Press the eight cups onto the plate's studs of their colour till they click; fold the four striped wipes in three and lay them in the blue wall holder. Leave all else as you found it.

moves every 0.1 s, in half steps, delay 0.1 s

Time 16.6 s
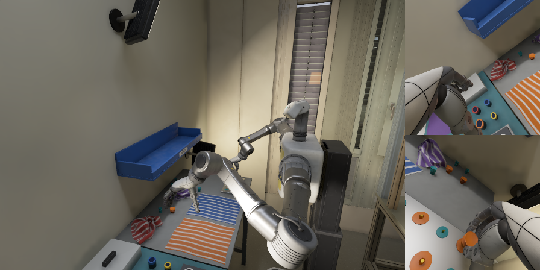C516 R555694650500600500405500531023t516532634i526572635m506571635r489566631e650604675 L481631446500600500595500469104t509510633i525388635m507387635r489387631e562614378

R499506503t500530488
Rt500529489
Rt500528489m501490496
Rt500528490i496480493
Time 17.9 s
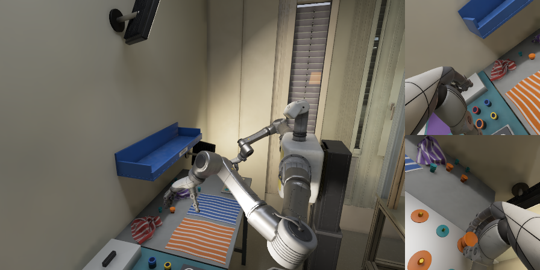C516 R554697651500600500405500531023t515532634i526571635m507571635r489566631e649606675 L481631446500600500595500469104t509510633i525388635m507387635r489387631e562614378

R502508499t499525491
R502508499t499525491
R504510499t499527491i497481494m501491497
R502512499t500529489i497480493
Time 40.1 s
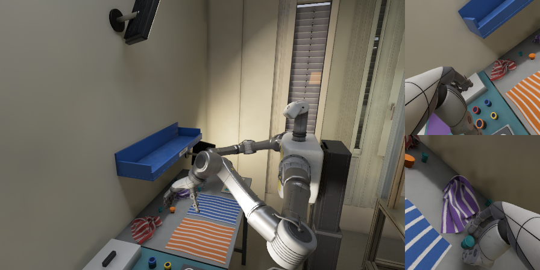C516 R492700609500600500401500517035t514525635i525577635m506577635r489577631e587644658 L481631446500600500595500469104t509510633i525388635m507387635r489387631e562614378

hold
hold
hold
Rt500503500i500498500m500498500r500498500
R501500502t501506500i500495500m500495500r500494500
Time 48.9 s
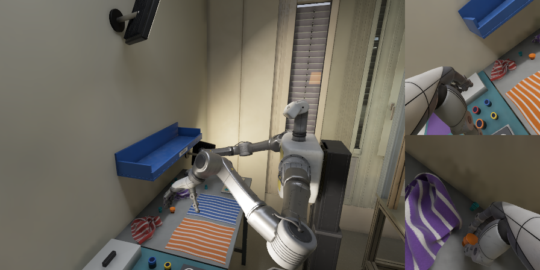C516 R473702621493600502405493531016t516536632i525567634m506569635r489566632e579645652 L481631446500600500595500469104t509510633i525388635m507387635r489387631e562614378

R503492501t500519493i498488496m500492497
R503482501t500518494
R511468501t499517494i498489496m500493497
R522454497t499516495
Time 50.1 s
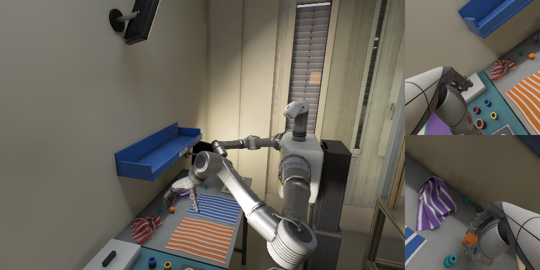C516 R501688621492600503405492531015t516537632i525566635m507569635r489565632e597637665 L481631446501600500595500469104t509510633i525388635m507387635r489387631e562614378

R594500502498500494500t499524491i498484494m499488495e563488523
R594500504498498494500t499520493i499486495m499490496e565480523
R592500505498498494500t498517494i499489496m500492496e566480520
R592500503498500494500t497515495i499491497m500492497e563474519
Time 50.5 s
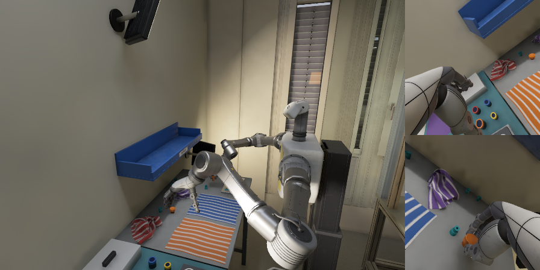C516 R520687622495600502405495531015t516536633i525566635m506569635r489563632e611634671 L481631446500600500595500469104t509510633i525388635m507387635r489387631e562614378

R594502502498500494500t497513496i499493498e565470516
R592500503498500494500t497513496
R581504502498500494500t497514496
R564514502t497515495
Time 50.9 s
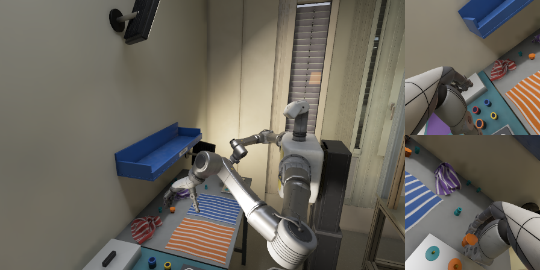C516 R538688622498600501405498531016t516534633i525565635m506569635r489563632e625628674 L481631446500600500595500469104t509510633i525388635m507387635r489387631e562614378

R540522501t497515495
R520524502t497515495i499494498
R506522500499500498500t497516495
R502516499t497517494i499493497
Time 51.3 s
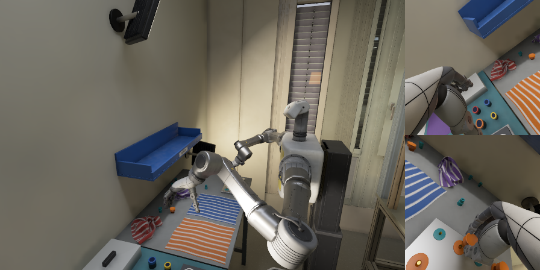C516 R545692622499600500405499531017t516534633i525565635m506569635r489563632e632626675 L481631446500600500595500469104t509510633i525388635m507387635r489387631e562614378

R502508499t497518494i498492497
R503502501t497519494i498491497m500489496
Rt498523492i498489496m500488495
Rt498525491i498487496
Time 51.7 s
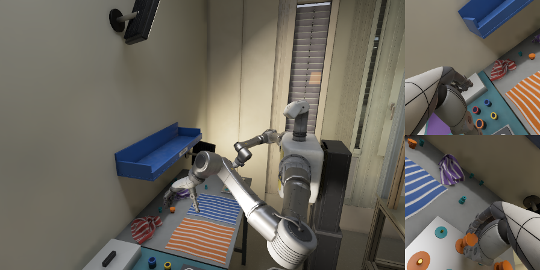C516 R545694622500600500405500531020t516532634i525567635m506571636r489563632e632627675 L481631446500600500595500469104t509510633i525388635m507387635r489387631e562614378

Rt498525491
Rt498525491i498487496
Rt498525491
Rt497517495i498491497m500489496
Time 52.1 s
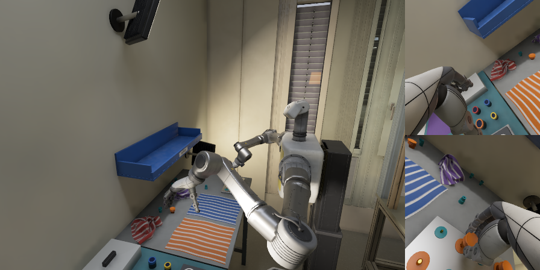C516 R545694622500600500405500531022t516532634i526568636m506571636r489563632e632627675 L481631446500600500595500469104t509510633i525388635m507387635r489387631e562614378

R503500497503500501500t497516495
R503500495505500503500t497516495m500490496
R502502493508500504500t497516495i498491497
Rt497519495i498490497
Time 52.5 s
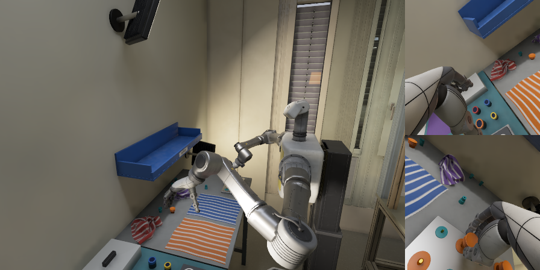C516 R545694622499600502405498531023t515530634i526569636m506571636r489563632e631628675 L481631446500600500595500469104t509510633i525388635m507387635r489387631e562614378

Rt498523493i497488496m501489496
Rt498525492i497487496
Rt498525492
Rt498525492
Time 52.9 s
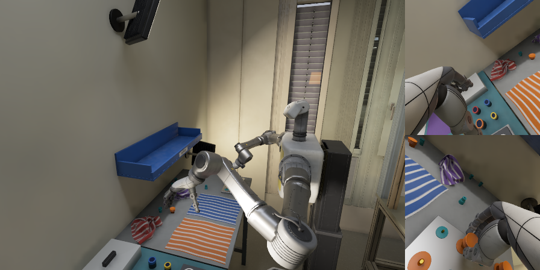C516 R545694622498600504405497531024t515530634i526569636m507571636r489563632e631629674 L481631446500600500595500469104t509510633i525388635m507387635r489387631e562614378

R502502499t498524492
R502506499t498524493
R502512499t498523493
R503514501t498523493
R503514501t498523493m500490496
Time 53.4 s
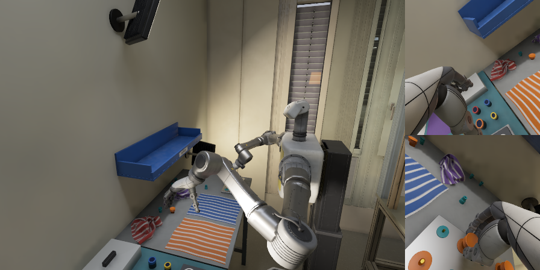C516 R545696621498600504405497531023t515530634i526569636m507570636r489563632e631630674 L481631446500600500595500469104t509510633i525388635m507387635r489387631e562614378

R504514501t498524493
R504512499t499526491i497485495m500488495
R504510499t499529490i497483495
R504512501t499530489i497483494m500487495
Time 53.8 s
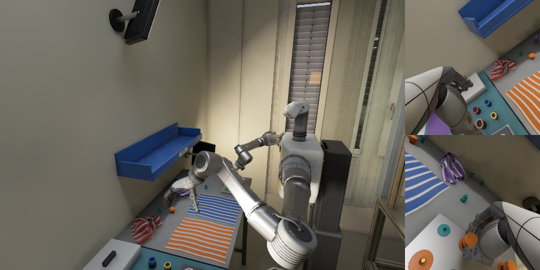C516 R545698622498600504405496531023t515530634i526569636m507571636r489563632e631631674 L481631446500600500595500469104t509510633i525388635m507387635r489387631e562614378

Rt500531488i497481493m499486494
R504512501t499531488
Rt500531488m500485494
R504514501t500533487i496480493
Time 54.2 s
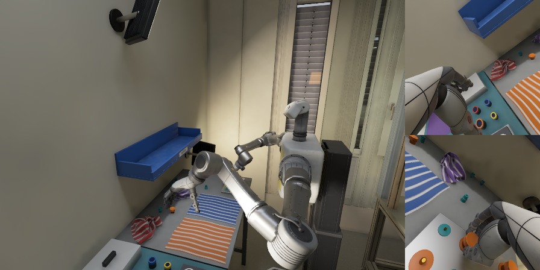C516 R545698622497600504405496531023t515531634i526569636m506571635r489563632e631632674 L481631445500600500595500469104t509510633i525388635m507387635r489387631e562614378

Rt500534487i496479493
Rt504534486i496479492m499487496
Rt504534486
Rt504533487
Rt503532488i497479493
Rt503532488
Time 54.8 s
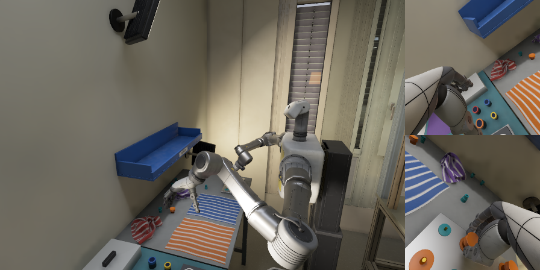C516 R545698621497600504405496530023t516532634i525570636m505572636r489563632e631632674 L481631445500600500595500469104t509510633i525388635m507387635r489387631e561614378

R504510501t503531488i497480493
R504504501t503531488m501487496
R504500501t503530489
R504494501t503529489i497481493
R504490501t503529489m500488495
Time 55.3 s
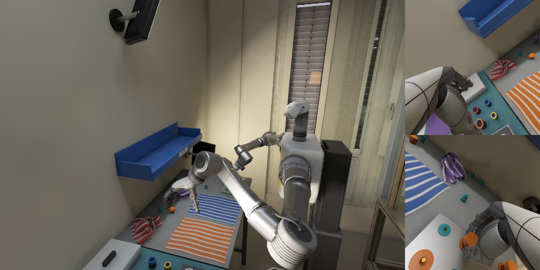C516 R545698622498600504405497531023t515532634i526570636m506572636r489563632e631632674 L481631446500600500595500469104t509510633i525388635m507387635r489387631e561614378

R504488501t503528490i497481494
Rt503527490m500488495
R502492499t503527490i497482494
R502496499t503527491m500488496
